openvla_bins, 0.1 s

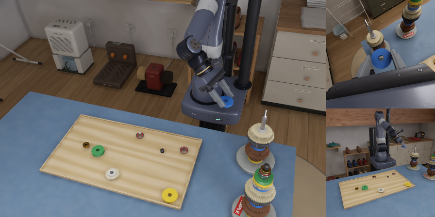R 224 -34 1096, 60 78 16, -59 57 -58, 52. Base. Camera 1017, -6 -73 -68

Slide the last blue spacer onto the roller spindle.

142 124 121 128 128 128 98 128 128 128
